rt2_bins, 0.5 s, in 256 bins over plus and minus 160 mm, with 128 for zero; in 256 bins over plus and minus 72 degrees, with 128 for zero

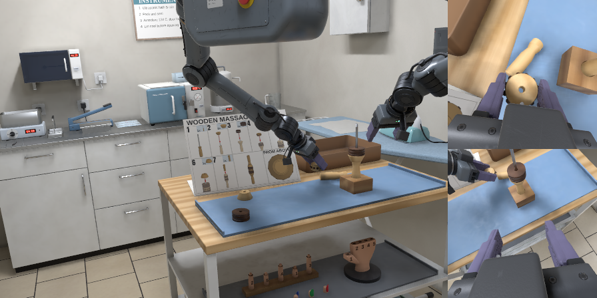R 384 -132 253, 47 53 -71, 75 -67 0, 68. L 503 170 85, 64 -19 -74, -28 -96 0, 50. Base. Camera -745 -661 536, 66 71 -25, 72 -69 -6

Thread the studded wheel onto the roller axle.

0 128 128 128 128 128 128 70 133 98 211 128 128 127 134 128 128 128
